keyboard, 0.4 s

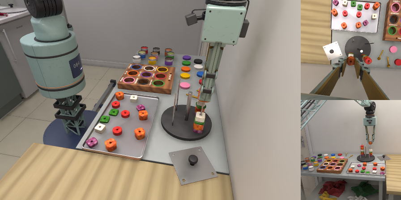R 173 318 489, 0 100 0, 26 0 97, 31. Camera 1365, 1 59 81, 100 -1 0

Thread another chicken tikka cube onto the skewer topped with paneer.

> d1 f52 x3
